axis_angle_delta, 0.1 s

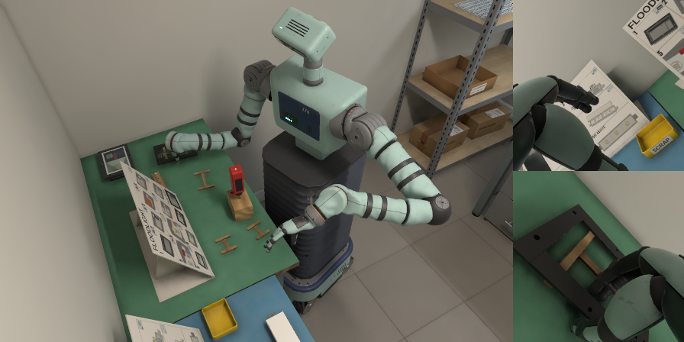R 352 -472 15, -2 -4 -100, -42 -91 4, 31, tips 13 17 105, 17 61 105, 3 61 105. L 463 267 232, 43 -12 -89, -86 23 -45, 81, tips 13 10 103, 18 -89 104, 3 -89 105. Base. Camera 917 692 1165, -46 -53 -71, -72 69 -4

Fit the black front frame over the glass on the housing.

right position: 0.0 0.0 0.0; gripper: 2.2; thumb: 0.0 0.5 0.0; index: 0.0 -0.4 0.0; middle: 0.0 -0.4 0.0
left position: 0.0 0.0 0.0; rotation: 0.80 -0.60 -0.10 0.1; thumb: 0.0 0.0 0.0
base: 0.0 0.0 0.0
